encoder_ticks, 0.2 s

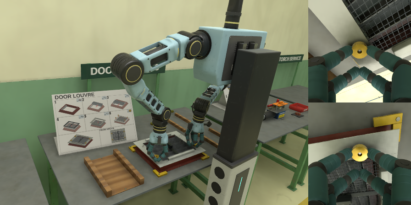R joints 34 6 -115 101 26 -78 -54, 112 58 58, 2 8 -100, -98 20 0, 18, tips 19 -17 131, 19 18 131, -19 6 128, -19 -8 128. L joints 7 79 -87 127 17 -52 133, 103 304 60, -7 5 -100, -58 -81 0, 18, tips 19 17 130, 19 -17 131, -19 -6 127, -19 6 127. Torso joints 893. Base. Camera -606 924 685, 73 -59 -35, -60 -79 9
2437,2117,739,3203,2339,1166,1434,18,19,-17,131,19,18,131,-19,6,128,-19,-8,128,2124,2943,1054,3491,2241,1451,3558,18,19,17,130,19,-17,131,-19,-6,127,-19,6,127,893,0,0,2048

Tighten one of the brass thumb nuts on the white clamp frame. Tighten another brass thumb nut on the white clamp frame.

2430,2121,746,3205,2332,1159,1459,3,19,-10,129,19,7,128,-19,5,128,-19,-7,128,2127,2943,1050,3492,2239,1448,3524,4,19,6,126,19,1,124,-19,-2,125,-19,2,125,893,0,0,2048
